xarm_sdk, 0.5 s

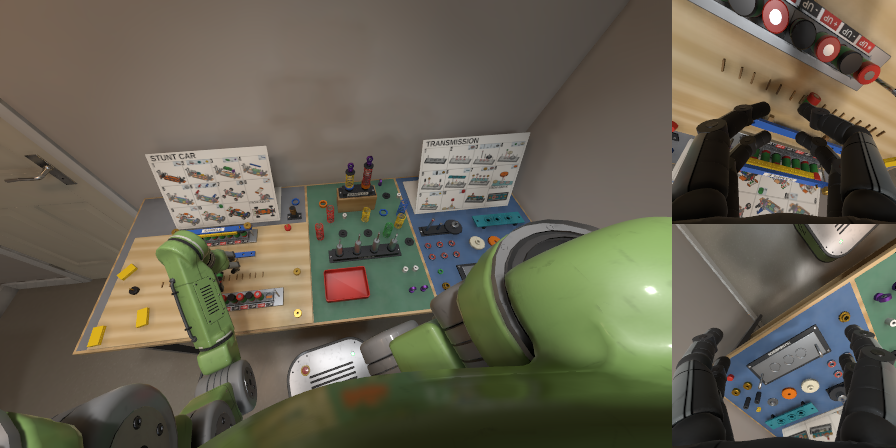R 112 -566 178, 0 0 -100, 68 73 0, 126, tips 18 -74 147, 18 74 147, -18 74 147, -18 -74 147. L 464 246 103, 25 5 -97, -24 97 -1, 30, tips 19 23 147, 18 -23 147, -18 -22 147, -18 22 146. Base. Camera 98 -22 788, 52 -16 -84, -29 -96 0
right.set_servo_cartesian([111.6, -566.0, 177.7, 180.0, 0.0, 136.9])
right.set_gripper_position(850)
right.move_thumb(18.4, -73.8, 146.7)
right.move_index(18.4, 73.6, 146.7)
right.move_middle(-18.4, 73.6, 146.7)
right.move_ring(-18.4, -73.7, 146.7)
left.set_servo_cartesian([463.8, 246.4, 102.5, -179.3, 14.6, -165.9])
left.set_gripper_position(200)
left.move_thumb(18.6, 23.0, 147.1)
left.move_index(18.4, -22.7, 146.6)
left.move_middle(-18.4, -22.3, 146.6)
left.move_ring(-18.4, 21.8, 146.2)
base.move(0.0, 0.0, 0.0)

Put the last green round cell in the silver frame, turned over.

right.set_servo_cartesian([112.1, -565.3, 178.1, 180.0, 0.0, 136.9])
left.set_servo_cartesian([508.6, 285.8, 58.0, -179.9, 1.0, -192.0])
left.move_thumb(18.6, 23.1, 147.1)
left.move_index(18.4, -22.0, 146.6)
left.move_middle(-18.4, -22.5, 146.6)
left.move_ring(-18.4, 22.1, 146.3)
base.move(-0.1, 0.2, 0.0)
